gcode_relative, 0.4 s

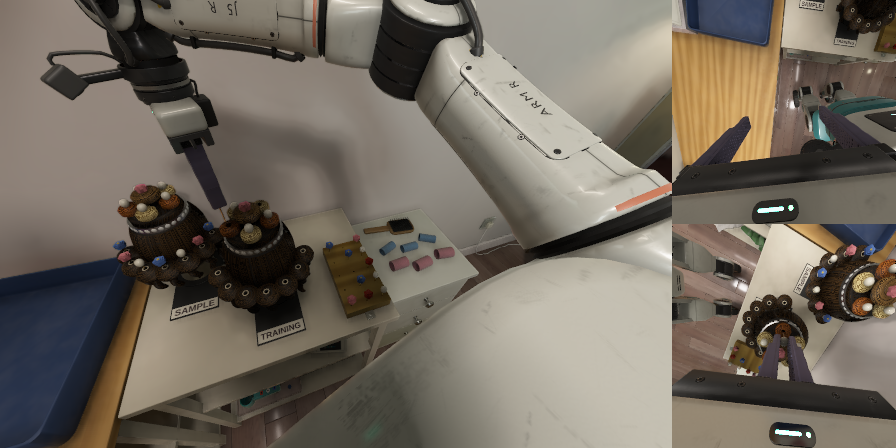R 526 -47 343, 0 1 -100, 100 5 0, 14. L 208 309 512, 0 0 -100, 0 -100 0, 128. Base. Head -34 45. Camera 137 -46 599, 59 -39 -71, -56 -83 0

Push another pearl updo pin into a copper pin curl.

T1 G91 G1 X-0.2 Y-0.7 Z-12.3 A0.0 B0.0 C0.0 S0.0
